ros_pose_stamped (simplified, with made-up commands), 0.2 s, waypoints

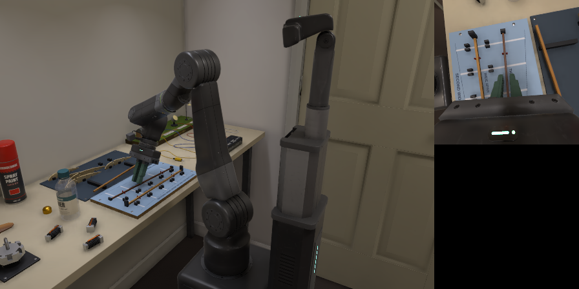R 457 -52 35, 6 48 -88, 99 -12 0, 13. Base. Camera -333 798 617, 44 -82 -37, -88 -48 1
pose: {position: {x: 0.4568, y: -0.0524, z: 0.0352}, orientation: {x: -0.723, y: -0.644, z: -0.186, w: 0.165}}
gripper: {position: 0.0131}
base: {forward: 0.0000, left: 0.0000, turn_left: 0.000}

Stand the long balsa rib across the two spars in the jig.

pose: {position: {x: 0.4754, y: -0.0458, z: 0.0562}, orientation: {x: -0.727, y: -0.653, z: -0.158, w: 0.142}}
